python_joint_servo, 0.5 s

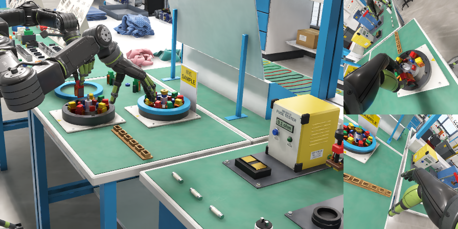R joints 97 96 -81 128 -105 75 -138, 382 -402 192, 1 1 -100, 99 -16 0, 96, tips 15 -12 123, 21 106 124, 4 106 125, -13 107 122, -28 104 102. L joints 86 37 -84 120 87 -57 2, 367 -1 127, 1 0 -100, -16 99 0, 9, tips 15 -29 124, 16 -61 126, 6 -45 63, -10 -42 56, -22 -42 51. Torso joints 379. Base. Camera -258 -1698 733, 48 79 -38, 86 -51 3
right.servo_j([1.686, 1.683, -1.409, 2.236, -1.835, 1.301, -2.403])
right.gripper.move(0.096)
right.move_thumb(0.015, -0.012, 0.123)
right.move_index(0.021, 0.106, 0.124)
right.move_middle(0.004, 0.106, 0.125)
right.move_ring(-0.013, 0.107, 0.122)
right.move_little(-0.028, 0.104, 0.102)
left.servo_j([1.495, 0.641, -1.469, 2.087, 1.517, -1.001, 0.034])
left.gripper.move(0.009)
left.move_thumb(0.015, -0.029, 0.124)
left.move_index(0.016, -0.061, 0.126)
left.move_middle(0.006, -0.045, 0.063)
left.move_ring(-0.010, -0.042, 0.056)
left.move_little(-0.022, -0.042, 0.051)
torso.move(0.379)
base.move(0.000, 0.000, 0.000)

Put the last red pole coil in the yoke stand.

right.servo_j([1.686, 1.684, -1.408, 2.236, -1.835, 1.301, -2.403])
left.servo_j([1.480, 0.642, -1.504, 2.090, 1.483, -0.967, 0.039])
left.gripper.move(0.000)
left.move_thumb(0.016, -0.041, 0.121)
left.move_index(0.017, -0.050, 0.122)
left.move_ring(-0.010, -0.042, 0.057)
